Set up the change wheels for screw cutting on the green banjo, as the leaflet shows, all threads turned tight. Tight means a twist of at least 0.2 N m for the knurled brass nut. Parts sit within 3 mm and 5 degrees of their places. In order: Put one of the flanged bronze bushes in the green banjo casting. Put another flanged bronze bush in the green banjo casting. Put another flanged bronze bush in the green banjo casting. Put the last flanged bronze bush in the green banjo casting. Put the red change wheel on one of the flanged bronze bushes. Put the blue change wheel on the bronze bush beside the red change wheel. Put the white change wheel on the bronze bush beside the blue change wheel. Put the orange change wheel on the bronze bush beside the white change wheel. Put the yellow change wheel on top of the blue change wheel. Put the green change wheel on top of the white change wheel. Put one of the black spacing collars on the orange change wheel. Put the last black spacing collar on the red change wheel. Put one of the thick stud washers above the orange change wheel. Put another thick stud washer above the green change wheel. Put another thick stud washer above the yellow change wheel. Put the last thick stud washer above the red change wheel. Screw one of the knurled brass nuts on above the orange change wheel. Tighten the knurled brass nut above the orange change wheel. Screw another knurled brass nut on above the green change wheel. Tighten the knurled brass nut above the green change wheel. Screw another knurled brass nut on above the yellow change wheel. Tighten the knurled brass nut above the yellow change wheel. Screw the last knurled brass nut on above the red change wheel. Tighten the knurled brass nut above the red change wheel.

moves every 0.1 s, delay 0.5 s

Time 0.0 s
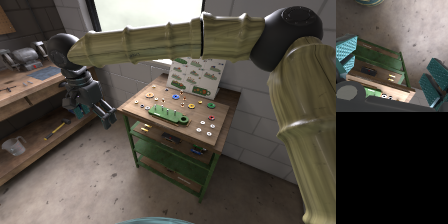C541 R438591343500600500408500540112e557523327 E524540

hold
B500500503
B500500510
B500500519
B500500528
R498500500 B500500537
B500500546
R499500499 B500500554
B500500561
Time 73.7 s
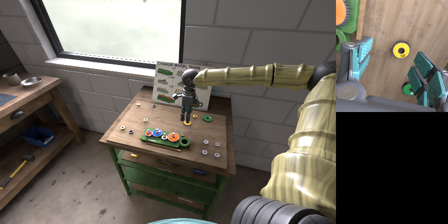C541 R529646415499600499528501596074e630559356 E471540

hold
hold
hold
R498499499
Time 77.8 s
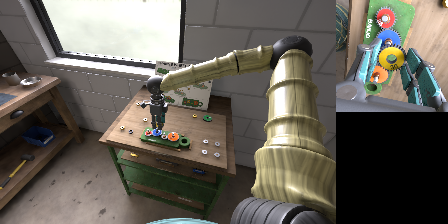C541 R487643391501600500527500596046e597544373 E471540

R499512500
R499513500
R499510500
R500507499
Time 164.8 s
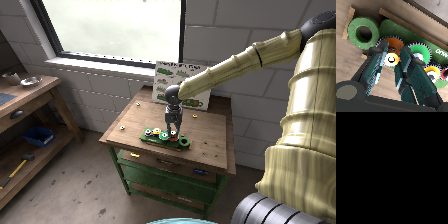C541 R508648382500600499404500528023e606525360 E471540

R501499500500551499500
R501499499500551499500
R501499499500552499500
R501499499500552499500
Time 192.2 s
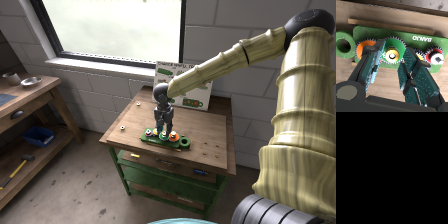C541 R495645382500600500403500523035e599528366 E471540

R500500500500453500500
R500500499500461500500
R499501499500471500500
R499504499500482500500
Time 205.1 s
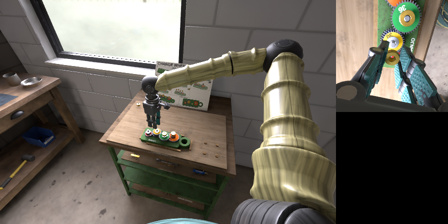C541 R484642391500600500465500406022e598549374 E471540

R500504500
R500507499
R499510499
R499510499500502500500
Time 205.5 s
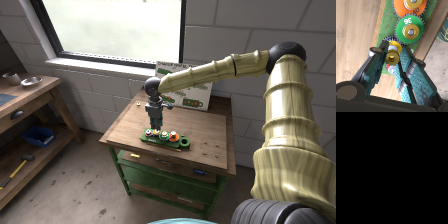C541 R485643390500600500473500404022e598549374 E471540

R500507500500513500500
R500502499500527500500e501502500
R500502499500540500500
R500502500500548500500
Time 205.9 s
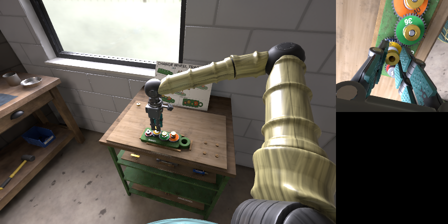C541 R485647390500600500473500404022e598550374 E471540

R500502500500550500500
R500502500500552500500
R500502500500553500500e500499500
R500502500500552500500
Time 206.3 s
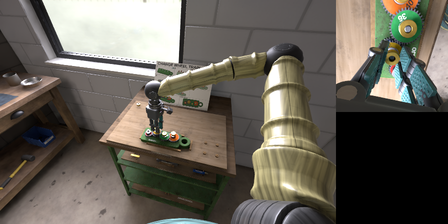C541 R485647390500600500440500420022e597550374 E471540

R500502500500552500500
R500502500500551500500
R500502500500552500500
R500501500500552500500e499498500
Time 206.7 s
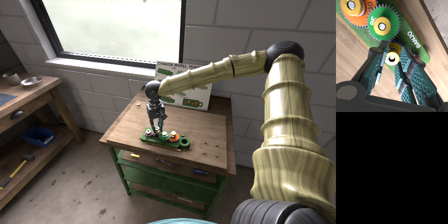C541 R485647390500600500400500495022e597548374 E471540

R500501500500552500500
R500501500500552500500
R500501500500552500500
R500501500500552500500e497498500
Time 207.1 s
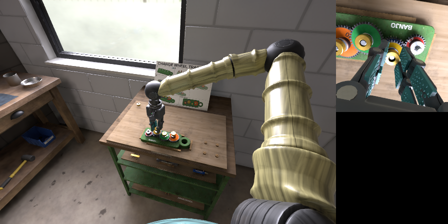C541 R485647390500600500426500567022e596546374 E471540

R500501500500551500500
R500501500500551500500
R500501500500552500500
R500501500500552500500
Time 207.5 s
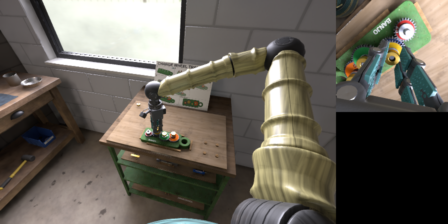C541 R485647390500600500495500600022e595545374 E471540

R500501500500551500500e497497500
R500501500500552500500
R500501500500552500500
R500501500500551500500
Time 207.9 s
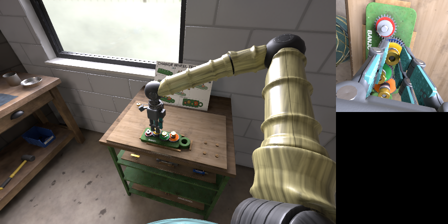C541 R485647390500600500559500581022e594542373 E471540

R500501500500551500500e498495499
R500501500500552500500
R500501500500551500500
R500501500500551500500
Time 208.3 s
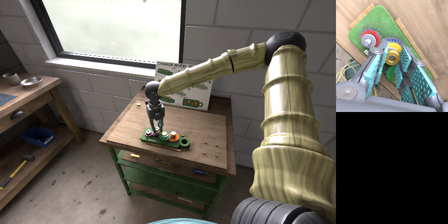C541 R485648390500600500599500515022e593540373 E471540

R500501500500552500500e497495499
R500501500500551500500e491485497
R499501499500551500500e474459492
R498502497499539499500e456443488
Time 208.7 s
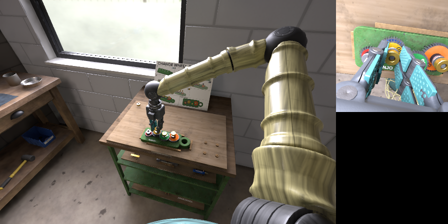C541 R485647390500600500581500441022e591537373 E471540

R498502497499522499500e444436482
R500501499500512499500e444442479
R500501499500509499500e456461484
R500501499500508499500e465473487
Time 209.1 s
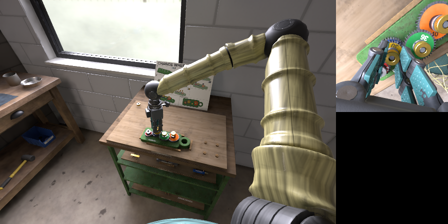C541 R485647390499600500516500401022e585527371 E471540

R500501499500507499500e467477488
R500501499500508499500e467479488
R500501499500508499500e469482489
R500501499500508499500e471485489
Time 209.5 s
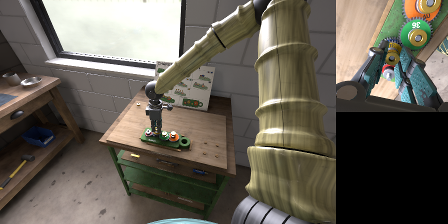C541 R485648391499600499488499401022e566505363 E471540

R500501499500508499500e473487490
R500501499500508499500e474489490
R500501499500507499500e475490491
R500501499500507499500e477492492
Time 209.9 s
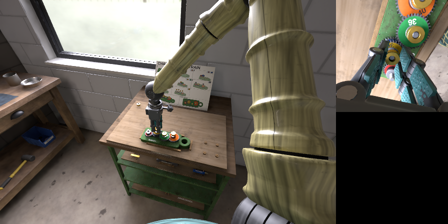C541 R485647391499600499478499403022e553496358 E471540

R500501499500513499500e467489487
R500501499500524499500e449485479
R500501500500523499500e452488480
R500501500500511499500
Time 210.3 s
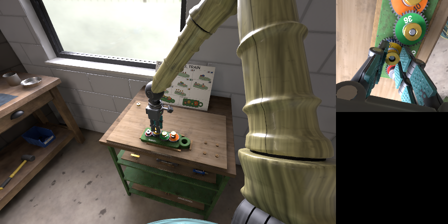C541 R485647390499600500465499406022e543491354 E471540

hold
hold
R500501500500500499513
hold
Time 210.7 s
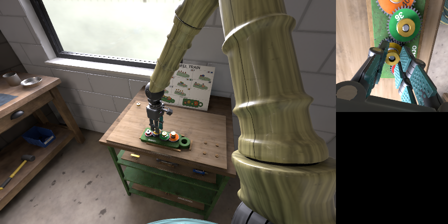C541 R486647391499600500440499420022e528486347 E471540

hold
hold
R500497499500496500500
R500493499500489500500
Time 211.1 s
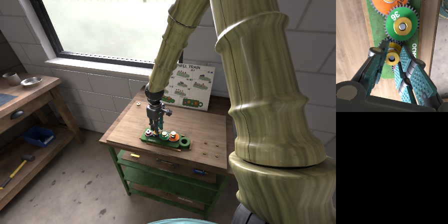C541 R485647391500600500439499421022e526485346 E471540

R500491499500481500500
R500493499500474500500
R500497500500465500500
R500499500500456500500
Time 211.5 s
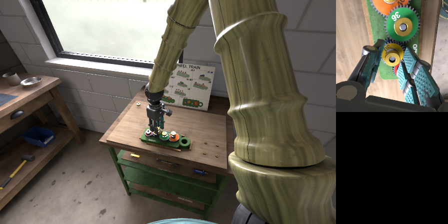C541 R485647390500600500441500419035e526485346 E471540

R500500500500450500500
R500500500500449500500
R500500500500449500500
R499500500500449500500
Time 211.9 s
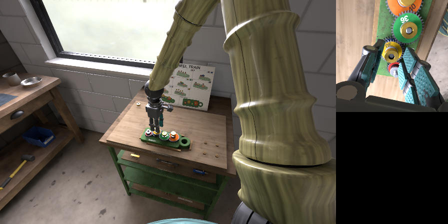C541 R485644390500600500477500403035e535486348 E471540

R499500499500448501500e534520514
R500500499499448501500
R500500500500448500500
R500500500500448500500
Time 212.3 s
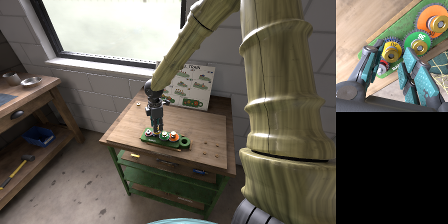C541 R485644390501600500552500415035e550492355 E471540

R499500499500449500500
R499500500500449500500
R500500499500448500500
R500500500500449500500e518519507
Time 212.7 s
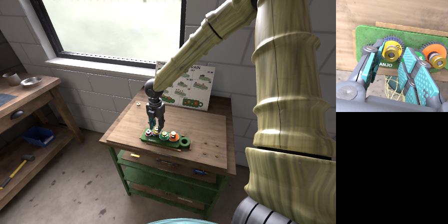C541 R485644390500600500599500487035e565502361 E471540

R500500500500448500500
R499500500500448500500
R499500499499449500500
R500500499499449500500
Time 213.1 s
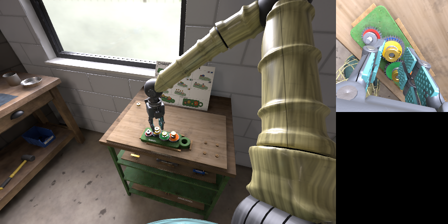C541 R485644390500600500579499562035e575511365 E471540

R500500500500449501500
R500501499500448500500
R499500499500448500500
R500500500500448500500
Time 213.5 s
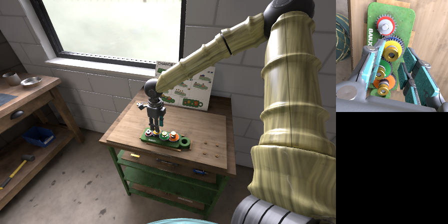C541 R485645390500600500521500598035e582519368 E471540

R500500500500448500500
R500500499500448500500
R500500499500448500500
R499500500500448500500
